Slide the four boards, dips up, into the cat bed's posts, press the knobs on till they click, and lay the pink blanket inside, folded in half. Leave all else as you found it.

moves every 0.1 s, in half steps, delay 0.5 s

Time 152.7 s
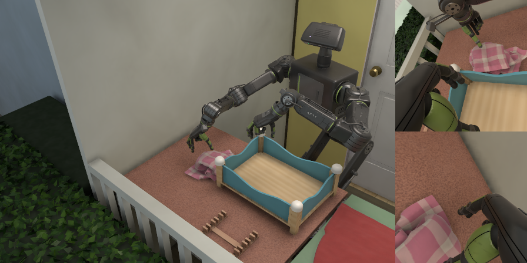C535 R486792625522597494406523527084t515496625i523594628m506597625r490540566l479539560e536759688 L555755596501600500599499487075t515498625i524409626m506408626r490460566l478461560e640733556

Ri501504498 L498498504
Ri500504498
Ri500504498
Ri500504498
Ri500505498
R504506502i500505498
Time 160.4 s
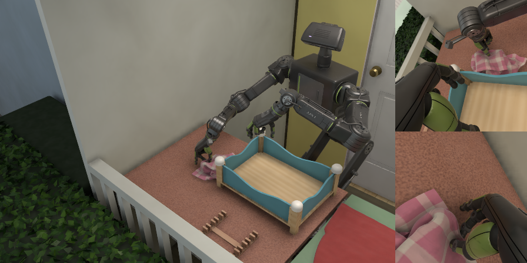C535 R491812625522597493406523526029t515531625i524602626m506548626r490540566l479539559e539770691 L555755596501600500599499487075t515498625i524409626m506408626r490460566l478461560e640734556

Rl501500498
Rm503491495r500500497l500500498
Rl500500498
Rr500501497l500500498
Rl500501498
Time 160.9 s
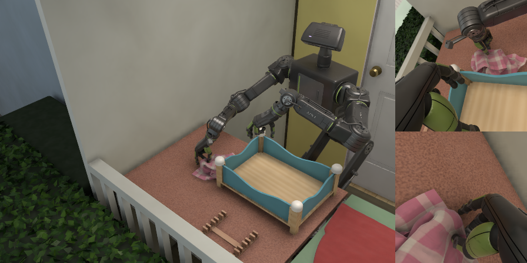C535 R491812625522597493406523526016t517539623i524594627m502548625r490540562l479539556e539770691 L555755596501600500599499487075t515498625i524409626m506408626r490460566l478461560e640734556

Rr499501498
Rr499501499
Rr499501499l500501499
Rr500502499
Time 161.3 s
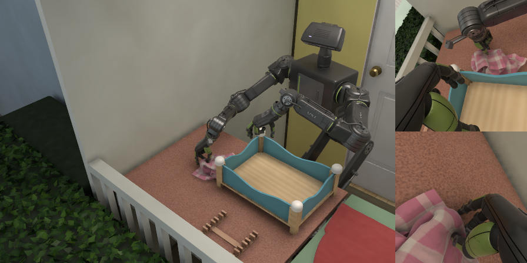C535 R491812625522597493406523526016t519541622i524594627m505549626r491540559l479540553e539770691 L555755596501600500599499487075t515498625i524409626m506408626r490460566l478461560e640734556

Rl500501499
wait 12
Rm500489494
hold
hold
Rm502490495
R502496502
R500486502
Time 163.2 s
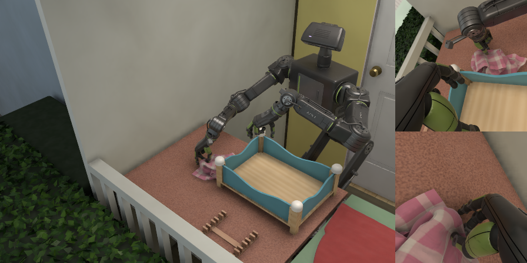C535 R491812625522597493406523526016t519541622i524594627m505549626r490543556l478542551e539770691 L555755596501600500599499487075t515498625i524409626m506408626r490460566l478461560e640734556

R500474502
R500466502500498500500
R500464502500496502500
R502452500500492506500
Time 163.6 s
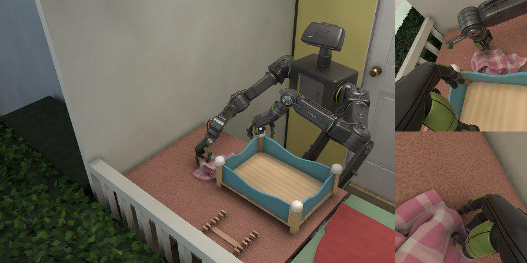C535 R491812625522597493406523526015t519541622i524594627m504548626r490543556l478542551e539770691 L555755596501600500599499487075t515498625i524409626m506408626r490460566l478461560e640734556

R504442500503486508500
R506438500503484510500
R504438500501484510500
R504438500501484510500e487472507
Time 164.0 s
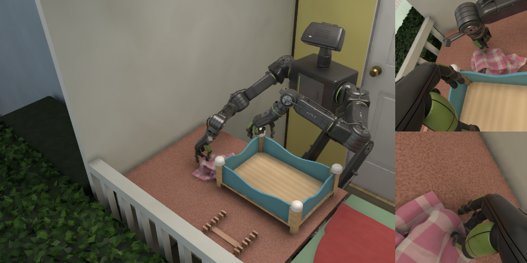C535 R491807625522597494406523525015t520541622i524594627m505548626r490543556l478542551e538768691 L555755596501600500599499487075t515498625i524409626m506408626r490460566l478461560e640734556

R504438500501486508500
R504446500501488508500
R504462502502490506500
R502480502
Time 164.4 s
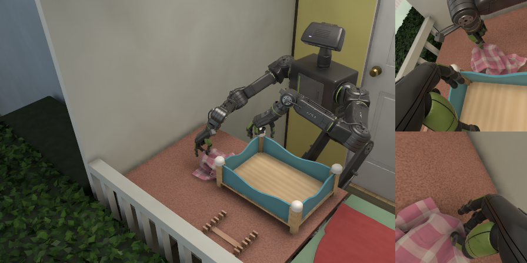C535 R492795625516599496403516516015t520541622i524594627m505548626r490543556l478542551e536764692 L555755596501600500599499487075t515498625i524409626m506408626r490460566l478461560e640734556

hold
hold
hold
hold
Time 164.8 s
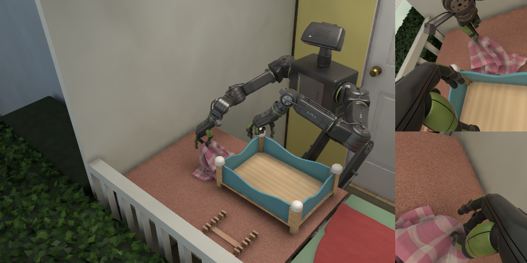C535 R492783624510600498401510506015t520541622i524594627m505548626r490543556l478542551e534759693 L555755596501600500599499487075t515498625i524409626m506408626r490460566l478461560e640733556

hold
hold
hold
R502480502498496504500 L502494502504498504500t500499500i500501500m500502500
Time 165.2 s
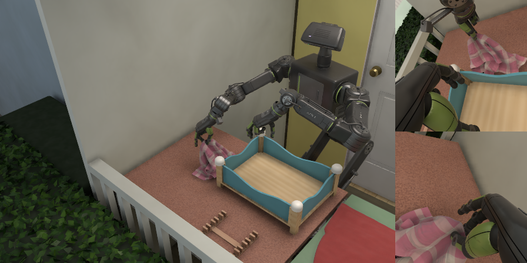C535 R492782624509600499401509505015t520541622i524594627m505548626r490543556l478542551e533759693 L555755596501600500599499487075t515498625i524409626m506408626r490460566l478461560e640733556

R504460502497492508500 L502488502511496509500t500496500i500504500m500505500
R504440504497490512500 L504482500517492515500
R504430504497488514500 L504478500523490518500t500496500i500504500m500505500
R504424502495486514500 L504476500528488520500t500496500i500504500
R504422502495486514500 L504476500530488522500
R504424502495486514500 L504476500530486522500t500494500m500503499l501500499
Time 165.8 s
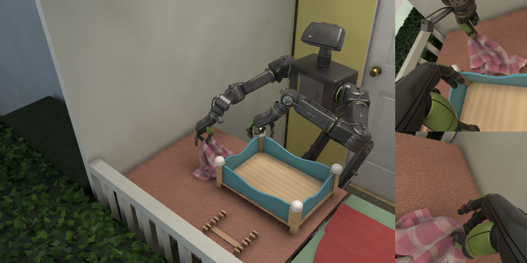C535 R492778624507600498400507502015t520541622i524594627m505548626r490543556l478542551e533758694 L555754596498600504599503488072t515497625i524410626m506410626r490460566l478461560e641734555

R504424502495486514500 L504476500528486522500t499499500m500501500l501500500
R504422504497486516500e491462511 L502476502528488524500t500492499i499505499m500505499r500500499l500500499
R504424504497486516500 L502478502530488524500t500501500i499500500m500499500r500500501l500500501
R504424504495486514500t497508497 L504478502530486522500t500502500i500499500
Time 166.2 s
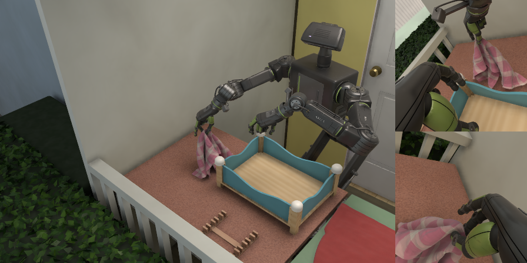C535 R492763624496600496400496492014t520541622i524594627m505548626r490543556l478542551e531753695 L555749596482596522598519499062t516492625i524416626m506415626r490460566l478461560e649739553

R504424504495486514500 L504478500528486522500r500500501
R504422504495486516500 L502478502528488522500
R504424504495486516500 L502480504526490520500i500499500l500500499e530514500
R502424504495486514500 L502484504519492517500
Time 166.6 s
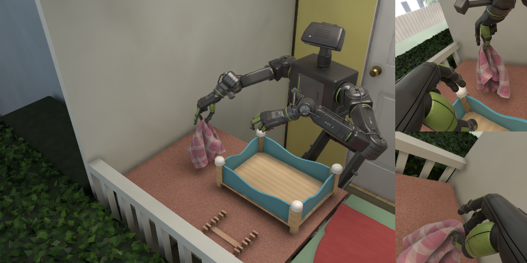C535 R492746624485599492403484482014t520542622i524594627m505548626r490543556l478542551e529745697 L554744597464584539593534514053t515487624i523419625m506418625r490460565l479461559e658744552

R502422504495486514500 L502488504515494511500
R504424504495486514500
R504424504497486516500
R502424504495486516500e501466508
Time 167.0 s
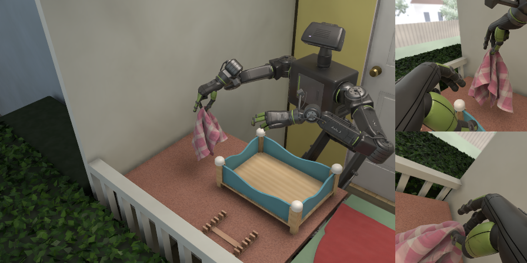C535 R493730624475596486408472473014t520542622i524594627m505548626r490543556l478542551e528739698 L554739597447568551585543530060t515491625i524416625m506416625r490460566l479461560e665748552

R504422504495486516500e501464512
R504424506495486514500
R502428504495486514500 L502498502
R502440504497488512500
